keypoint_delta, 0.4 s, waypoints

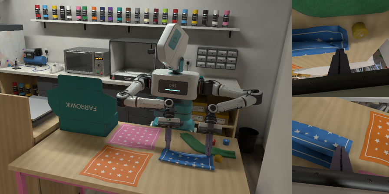R 153 689 1188, -4 74 -67, -100 0 5, 2. L 367 687 1125, -15 74 -66, 98 0 -22, 2. Base. Camera 747, 1 32 95, 100 -4 0

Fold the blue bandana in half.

R502510509497501500506501500 L503510509497500502505500500
